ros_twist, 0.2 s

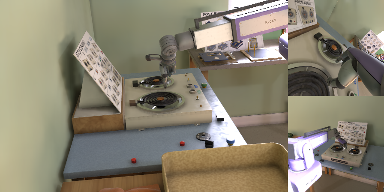R 675 19 112, 2 1 -100, 11 -99 -1, 31, tips 15 13 122, 15 82 123, 6 36 87, -8 31 78, -18 32 70. Base. Camera 599 1459 662, 11 -91 -39, -99 -9 -8

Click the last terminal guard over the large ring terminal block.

twist: {linear: {x: -0.219, y: 0.155, z: -0.013}, angular: {x: -0.02, y: 0.03, z: -0.03}}
gripper: {position: 0.032}
thumb: {thumb_x: 0.000, thumb_y: 0.000, thumb_z: 0.000}
index: {index_x: 0.000, index_y: 0.000, index_z: 0.000}
middle: {middle_x: 0.000, middle_y: 0.000, middle_z: 0.000}
ring: {ring_x: 0.000, ring_y: 0.000, ring_z: 0.000}
little: {little_x: 0.000, little_y: 0.000, little_z: 0.000}
cmd_vel: {linear: {x: 0.000, y: 0.000}, angular: {z: 0.00}}
